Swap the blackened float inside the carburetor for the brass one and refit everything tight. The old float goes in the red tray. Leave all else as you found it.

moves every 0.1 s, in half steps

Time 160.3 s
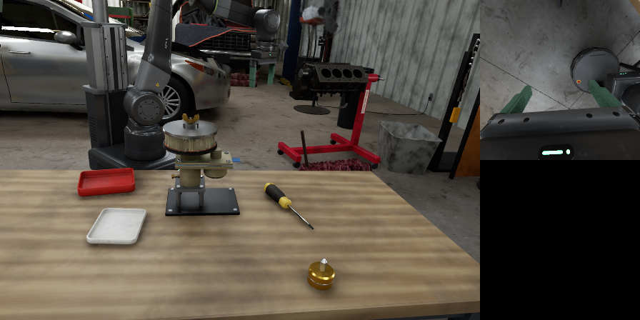C522 R527555578500600500436500423110e445466548

R499498498500500500460
R491496482500502500460
R481492456500506500460
R470488423500512500500
R461484399500516500460
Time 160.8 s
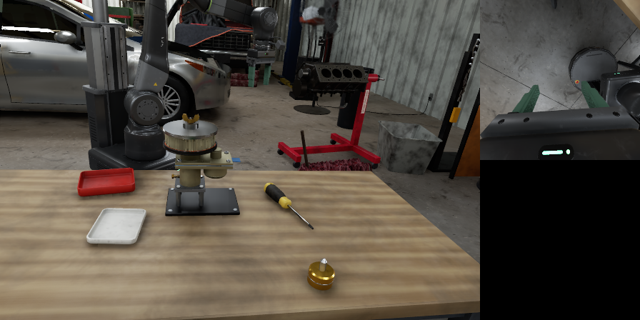C522 R524553569500600500433500426080e440465544

R454482384500518500472
R453480381500518500500
R454480378498518501500
R454480378498518501500
R454482378498520501500
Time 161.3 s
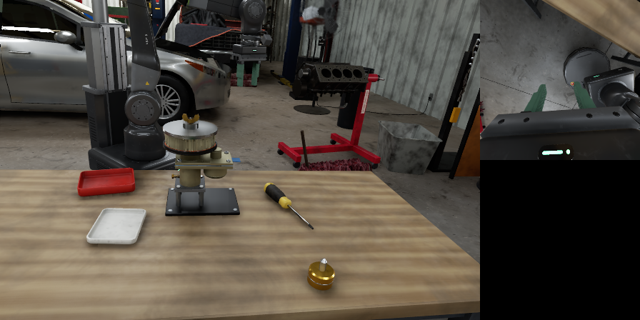C522 R511548535500600501420501439052e423463536

R454482378498520501500
R454480380498518501500
R454480378498518501500
R454482378498518501500
R455482377498518501500
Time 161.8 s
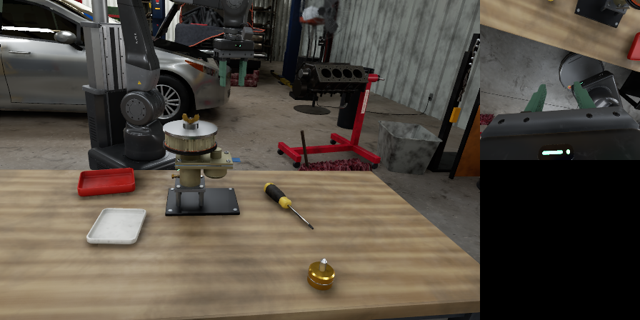C522 R499543506500600501412501453052e415464537

R455480377498520501500
R455480377498520501500
R454482378496518502500
R454482378496518502500
R455482377498518501500
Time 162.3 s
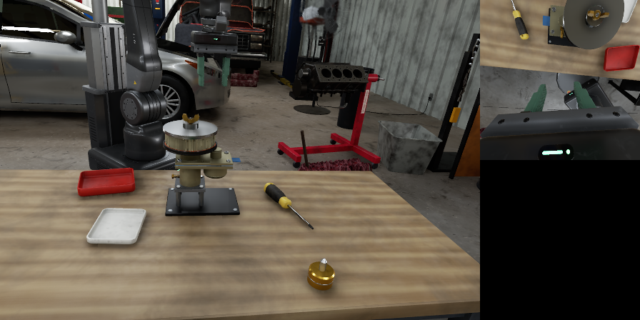C522 R486538471500600501404501470052e422463537

R455482377498518501500
R454482380498518501500
R457482385498518501500
R464486404498516501500
R474490431498510501500
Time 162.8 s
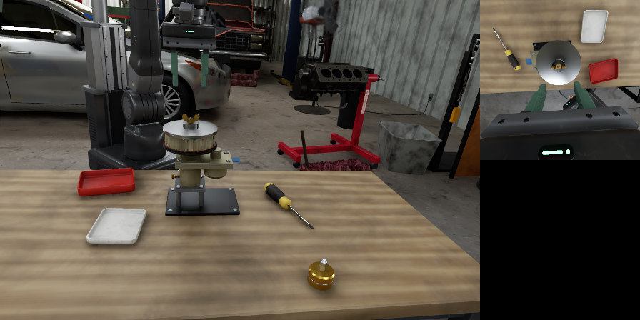C522 R475534442501600501401501486052e432464525

R486492460498506501500
R495496485
hold
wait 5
R499498503
hold
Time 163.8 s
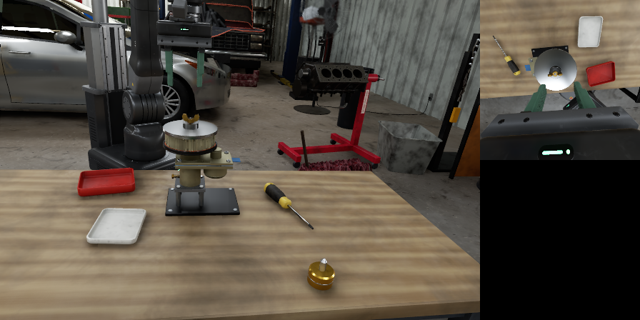C522 R474533439500600500401500487052e434465522

R496498502 B501501500
R494500501 B502502500
R491500500 B503503500
R489500501 B504504500
R487498500 B504505500
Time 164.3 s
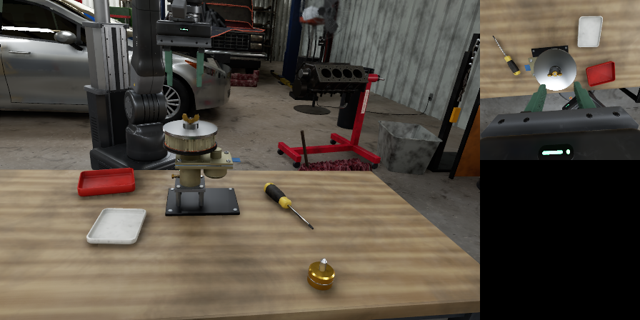C522 R474533439500600500401500487052e435464522

R487498500 B505505500
R484500499 B505506500
R481500498 B506507500
R480498500 B507508500
R479498499 B508508500
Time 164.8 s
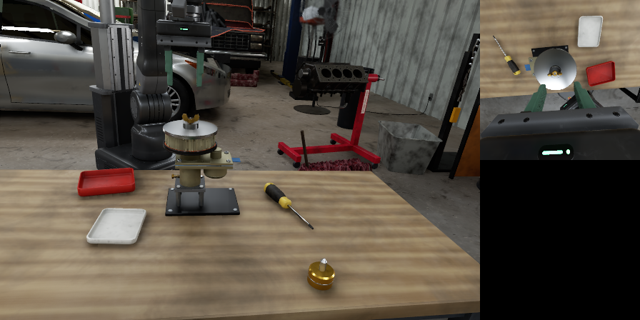C522 R473533439501600500401501487052e438464524

R477500498 B508508500
R475500499 B508509500
R473498499 B509510500
R472498498 B510511500
R471500496 B510511500
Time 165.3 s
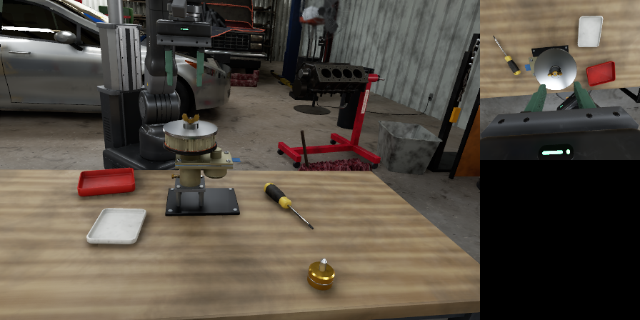C522 R474533439501600500401501487052e443464526

R470500497 B510511500
R468498497 B511511500
R468498497 B511512500
R468500497 B511513500
R466500498 B511513500
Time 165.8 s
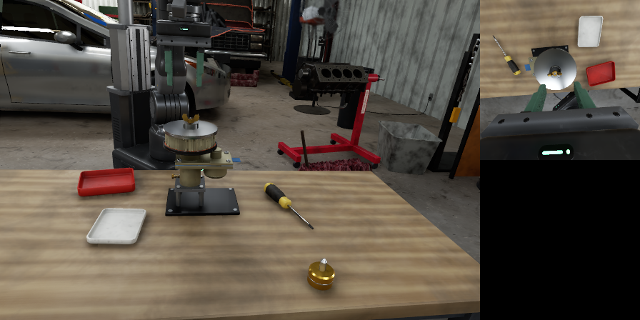C522 R473533439501600500401501487052e450464528

R466500498 B512512500
R465500497 B512512500
R467498496 B512513500
R468498497 B512513500
R466498498 B512513500
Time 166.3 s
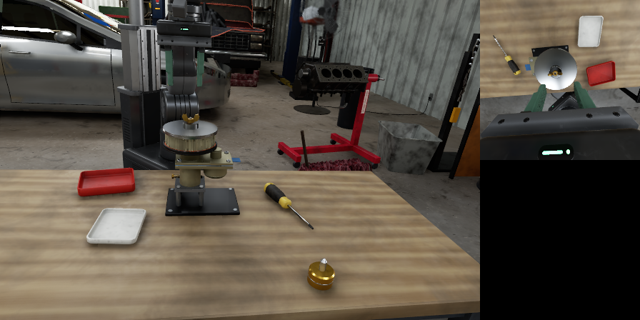C522 R474533439501600500401501487052e458464530

R465500497 B511513500
R467500496 B511513500
R468500497 B511512500
R468500497 B511512500
R470498497 B511512500
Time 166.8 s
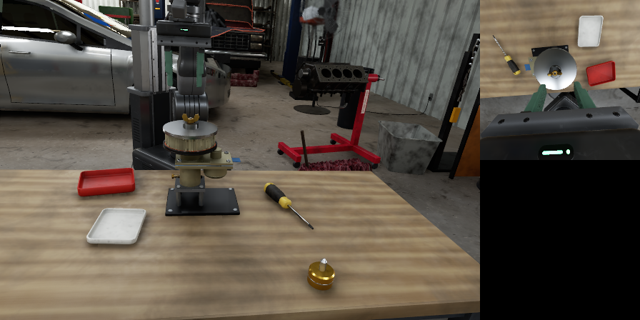C522 R473533439501600500401501487052e466464531

R471498498 B511511500
R472500498 B510511500
R472500498 B509511500
R473498499 B509510500
R475498499 B509509500
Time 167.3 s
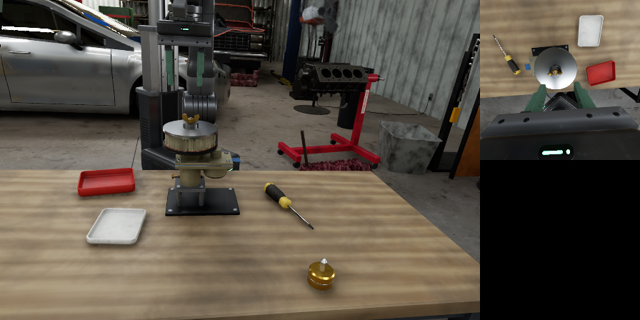C522 R474533440501600500401501487052e473464531

R477500498 B508509500
R478500499 B508508500
R480498500 B507508500
R483500497 B506507500
R484500499 B506506500
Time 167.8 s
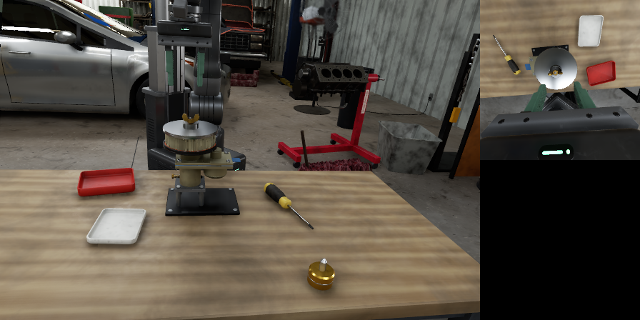C522 R474533440500600500401500487052e478464531

R485500501 B505505500
R488500499 B504505500
R489498501 B504504500
R492498502 B503503500
R496500500 B502502500
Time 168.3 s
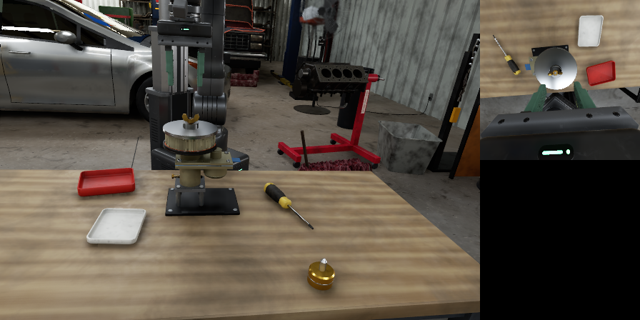C522 R474533439500600500401500487052e481464531

B501502500
R498498501
hold
hold
hold
R493516508
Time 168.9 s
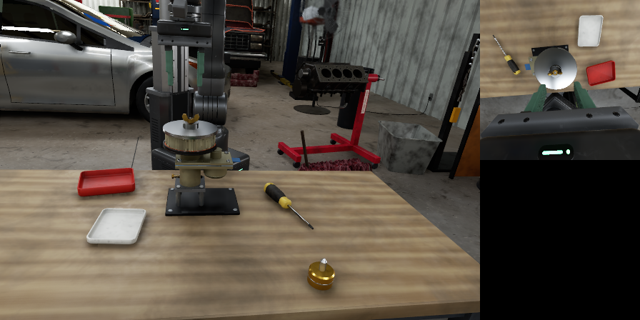C522 R474533440500600500401500487052e482464531

R484534514
R478554519
R478564519
R484560514
R491548504
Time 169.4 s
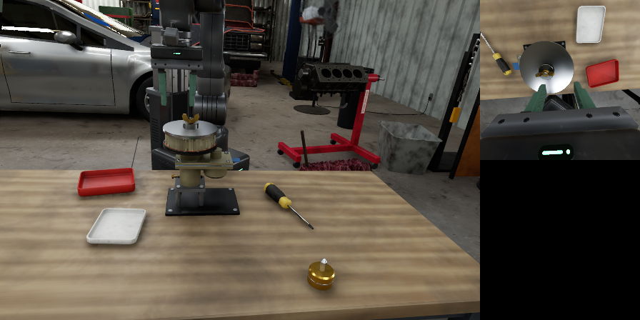C522 R469547443501600500401501487052e481464532

R484528490
R476510474
R486500460
R502498453
R522498457
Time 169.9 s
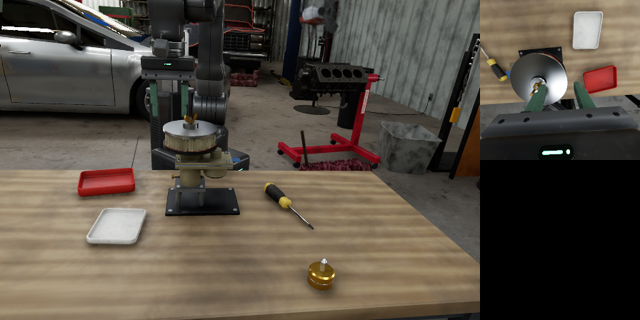C522 R466550436501600501401501487052e481465523

R536500472498500501500
R540498501
R536498525
R520498543
R502498550
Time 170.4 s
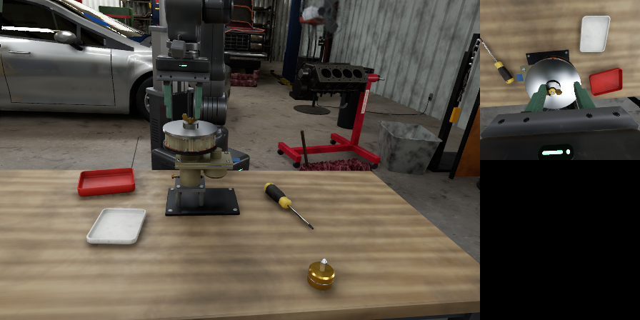C522 R473550435500600500401500487051e482465525

R482498546
R466498531
R461498505
R464498479
R481500460
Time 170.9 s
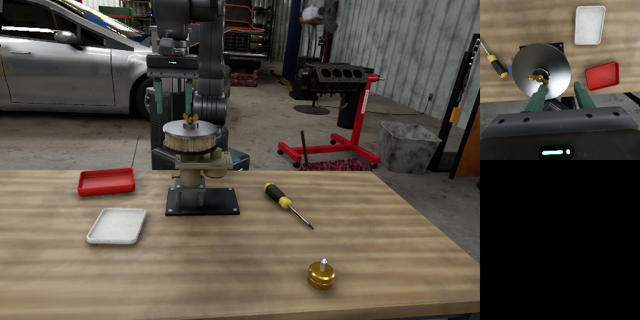C522 R467550442500600500401500487053e481464528

R499500452
R520500458
R535500470
R540498496
R537498522
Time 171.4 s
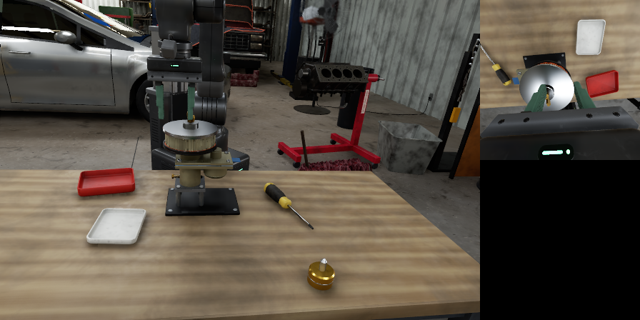C522 R470550432500600500401500487052e482466521

R522498543
R504498551
R485498547
R467498533
R461500507
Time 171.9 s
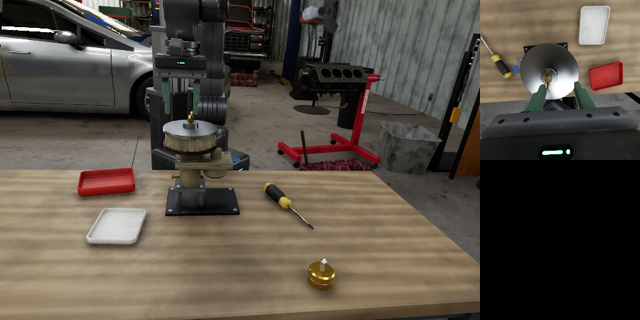C522 R470550443500600500401500487053e481464530

R465500481
R478498462
R495498452
R517498457
R534500469
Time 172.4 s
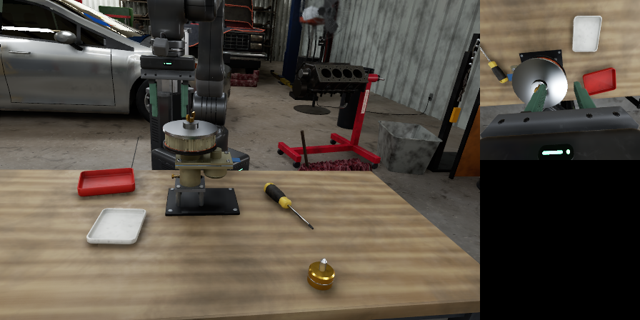C522 R466550434500600500401500487052e481466522

R541500494
R538500515
R524498518
R509498509
hold
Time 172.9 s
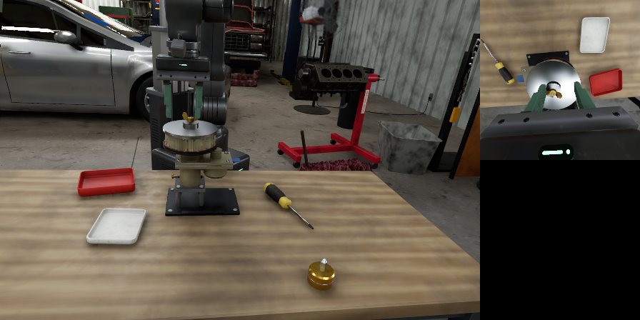C522 R473550434500600500401500487052e482465523

hold
R501498526
R497498546
R484498550
R469498537
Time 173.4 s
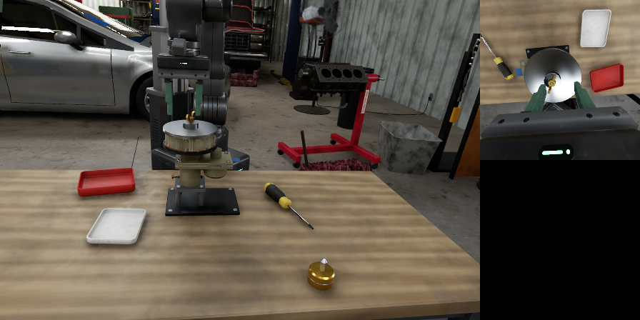C522 R472550441500600499401500487052e482464529

R460500510
R464500484
R478500462
R496498453
R516498455
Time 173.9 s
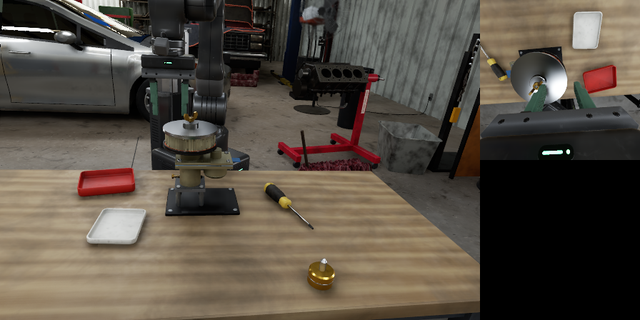C522 R465550436500600500401500487052e481465524

R533500467
R540498492
R539498517
R525498539
R509500551
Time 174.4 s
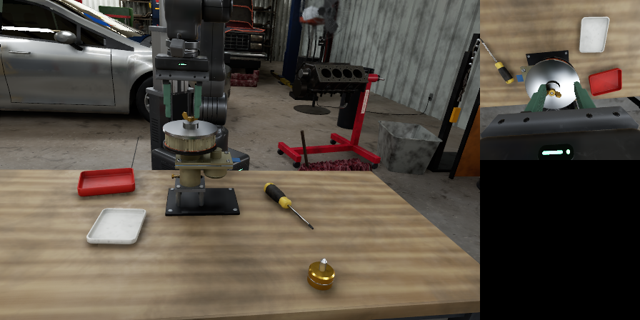C522 R473550434500600500401500487052e482465524

R486498551
R469498537
R461498512
R463498487
R475500465
